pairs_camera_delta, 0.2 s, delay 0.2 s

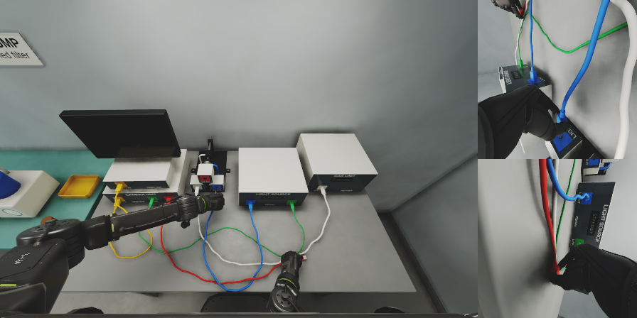R 211 365 644, 75 28 60, -22 -75 62, 0, tips 13 40 104, 11 64 105, 5 38 53, -8 35 47, -18 35 43. L -98 166 764, -12 -13 98, -96 -23 -15, 4, tips 14 -27 104, 13 -49 106, 6 -38 53, -9 -36 47, -18 -35 42. Base. Head 0 50. Camera 1589, 0 -65 -76

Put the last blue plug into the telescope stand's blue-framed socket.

R: position x=+1 y=+3 z=+2 rotation rx=-0.6 ry=+0.1 rz=+0.1 thumb thumb_x=+2 thumb_y=+19 thumb_z=-10 index index_x=+4 index_y=-24 index_z=-6 middle middle_x=+0 middle_y=+0 middle_z=+0 ring ring_x=+0 ring_y=+0 ring_z=+0 little little_x=+0 little_y=-1 little_z=+1 | L: position x=+0 y=-7 z=+6 rotation rx=+0.0 ry=-0.1 rz=+0.0 grip=-4 thumb thumb_x=+2 thumb_y=-22 thumb_z=-9 index index_x=+4 index_y=+22 index_z=-10 ring ring_x=+0 ring_y=+1 ring_z=+1 little little_x=+1 little_y=+1 little_z=+1 | base forward=+0 left=+0 turn_left=+0.0
